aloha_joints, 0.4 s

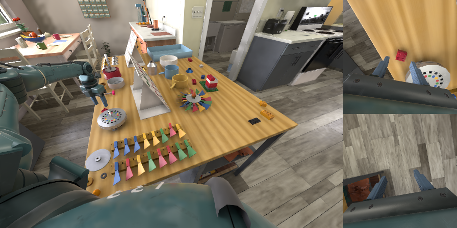R joints 98 79 -101 57 83 -71 29, 444 -713 944, 21 -26 -94, -76 -65 1, 73. L joints 98 66 -119 54 105 -75 -10, 469 599 869, 0 1 -100, 8 -100 -1, 56. Torso joints 366. Base. Head 20 44. Camera 107 28 1298, 68 25 -69, 34 -94 0
[1.711, 1.145, -2.080, 0.937, 1.841, -1.303, -0.175, 0.51, 1.708, 1.376, -1.759, 1.000, 1.451, -1.243, 0.510, 0.66, 0.366, 0.000, 0.000, 0.000, 0.350, 0.763]

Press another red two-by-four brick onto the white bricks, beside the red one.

[1.676, 1.131, -2.073, 0.919, 1.853, -1.289, -0.199, 0.51, 1.708, 1.375, -1.759, 0.999, 1.450, -1.244, 0.510, 0.66, 0.366, 0.000, 0.000, 0.000, 0.350, 0.763]
